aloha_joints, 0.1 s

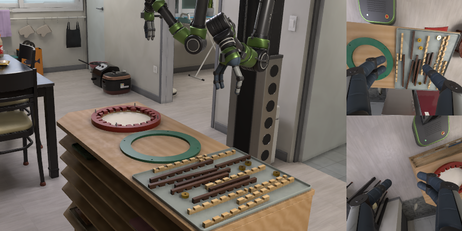R joints 56 -2 141 -31 -108 -148, 219 -521 1193, 0 0 -100, 27 96 0, 54, tips 0 -36 145, 12 35 147, -12 35 147. L joints 14 6 119 -42 -108 -125, 445 387 1134, -2 2 -100, 2 100 2, 78, tips 0 48 146, 12 -47 147, -12 -47 147. Torso joints 816. Base. Camera 1503 1486 1527, -56 -76 -32, -81 58 3
[0.251, 0.104, 2.084, -0.728, -1.881, -2.189, 0.62, 0.000, 0.048, 0.146, 0.012, -0.047, 0.147, -0.012, -0.047, 0.147, 0.977, -0.028, 2.459, -0.540, -1.887, -2.590, 0.43, 0.000, -0.036, 0.145, 0.012, 0.035, 0.147, -0.012, 0.035, 0.147, 0.816, 0.000, 0.000, 0.000]

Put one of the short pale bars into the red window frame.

[0.229, 0.088, 2.094, -0.718, -1.895, -2.145, 0.46, 0.000, 0.036, 0.146, 0.012, -0.035, 0.147, -0.012, -0.035, 0.147, 0.975, -0.028, 2.459, -0.541, -1.887, -2.589, 0.42, 0.000, -0.036, 0.145, 0.012, 0.035, 0.146, -0.012, 0.035, 0.146, 0.816, 0.000, 0.000, 0.000]
